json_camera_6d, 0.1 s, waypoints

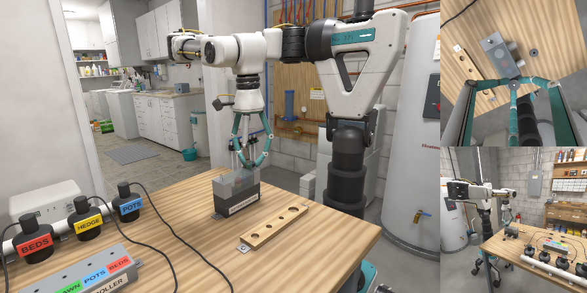R 83 48 676, 7 95 30, 30 -31 90, 20, tips 0 -16 198, 15 9 198, -14 8 199. Base. Camera 365, -7 -95 -30
{"arm": {"position": [0.083, 0.048, 0.676], "rotation": [-0.952, -0.031, 0.306, 0.300, -0.309, 0.902], "gripper": 0.020, "thumb": [0.000, -0.016, 0.198], "index": [0.015, 0.009, 0.198], "middle": [-0.014, 0.008, 0.199]}, "base": [0.000, 0.000, 0.000]}

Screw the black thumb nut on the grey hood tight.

{"arm": {"position": [0.082, 0.048, 0.676], "rotation": [-0.572, -0.214, 0.792, 0.817, -0.228, 0.529], "gripper": 0.006, "thumb": [0.000, 0.000, 0.192], "index": [-0.012, -0.005, 0.186], "middle": [0.012, -0.005, 0.187]}, "base": [0.000, -0.001, 0.000]}
